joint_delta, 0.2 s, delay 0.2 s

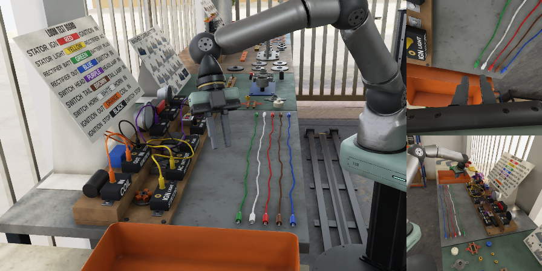R joints -4 38 -34 74 50 78 79, 659 -79 146, 22 42 -88, -89 46 0, 19. Torso joints 424. Base. Camera 1241 560 527, -59 -71 -39, -75 65 -5

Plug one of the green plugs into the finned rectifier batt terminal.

R476453542687651321468500 B500500500
